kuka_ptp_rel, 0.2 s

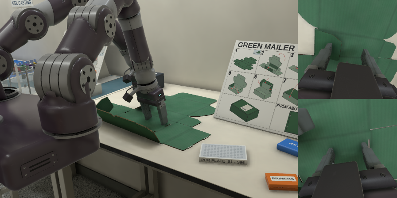R joints -21 53 -5 107 -22 14 44, 498 -44 17, 23 -1 -97, -5 -100 0, 70. L joints -11 53 5 81 26 29 -13, 580 44 50, 20 -25 -95, -6 -97 25, 77. Torso joints 727. Base. Camera -295 -754 448, 69 65 -32, 67 -74 -6

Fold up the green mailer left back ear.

R: GRIP(70.0)
L: PTP_REL {A1 -0.12, A2 1.10, A3 0.91, A4 -0.49, A5 3.15, A6 -1.29, A7 -2.74}
